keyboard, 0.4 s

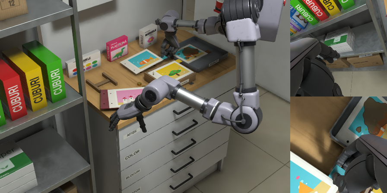R 93 1198 1994, -46 80 -38, 62 60 51, 3, tips 16 43 120, 22 61 123, 5 60 123, -12 41 58, -27 38 53. L -63 1060 1247, 0 100 0, 95 0 -31, 96, tips 15 12 123, 26 -105 124, 5 -106 125, -16 -106 122, -40 -102 103. Base. Camera 1239, 0 59 81, 100 0 0

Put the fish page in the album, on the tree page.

R> d3 r10 w2 k7 j10 x3 thumb -1 -2 3 index 0 1 2 middle 0 -1 1 ring 0 2 -2 little 0 0 -1
